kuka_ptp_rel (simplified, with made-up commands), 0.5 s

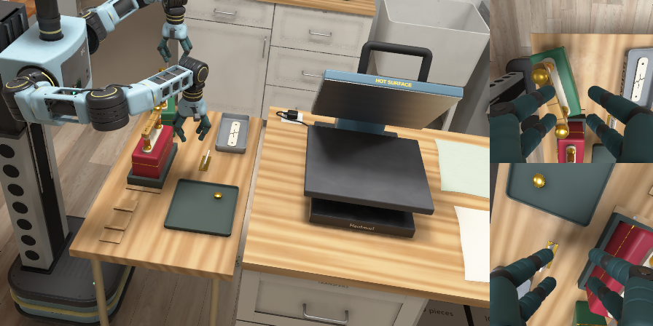R joints 104 23 -98 88 -77 88 42, 487 -53 174, 0 0 -100, -93 -38 0, 37, tips 19 -27 131, 19 26 131, -19 26 131, -19 -26 131. L joints 114 72 -88 124 -69 106 55, 361 268 261, 0 0 -100, 100 -1 0, 35, tips 18 26 131, 19 -25 131, -19 -25 131, -19 25 131. Torso joints 652. Base. Camera 736 -1334 1090, -4 79 -61, 99 12 9

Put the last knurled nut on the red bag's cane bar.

R: PTP_REL {A1 -8.69, A2 2.32, A3 -1.44, A4 -11.06, A5 -5.90, A6 -4.64, A7 -55.19}
R: GRIP(37.1)
